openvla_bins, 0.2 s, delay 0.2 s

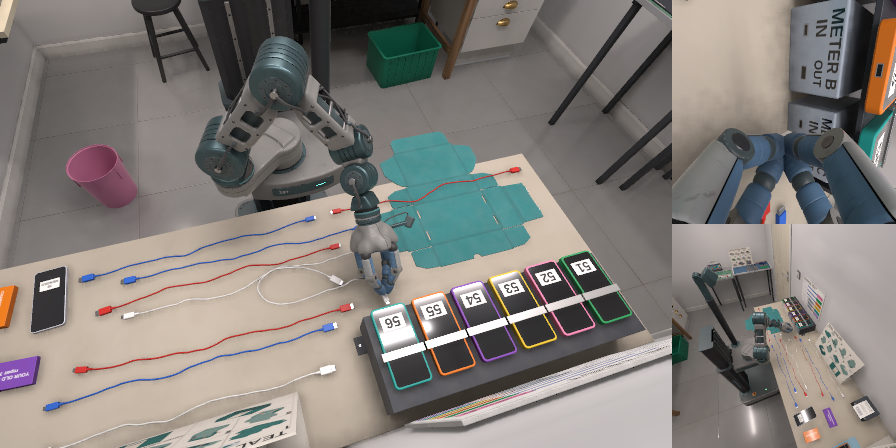R 112 147 844, 23 95 20, -52 29 -80, 0, tips 0 -8 158, 9 0 158, 0 9 159, -9 0 159. Base. Camera 1668, 2 -50 -86

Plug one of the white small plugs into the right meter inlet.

128 128 128 128 130 129 0 128 128 128 128 128 128 128 128 128 128 128 128 128 128 128
